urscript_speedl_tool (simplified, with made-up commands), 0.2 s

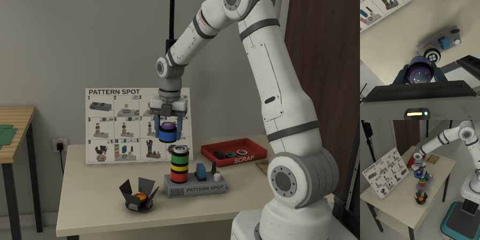R -22 459 1121, -1 100 0, 98 1 -19, 58. Base. Camera 666, 1 34 94, 100 -4 0

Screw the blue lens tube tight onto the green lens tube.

speedl(in_tool([0.015, 0.130, 0.006, -0.01, 0.02, -1.44]), a=5)
rq_move(143)
set_base([0.000, 0.000, 0.00])
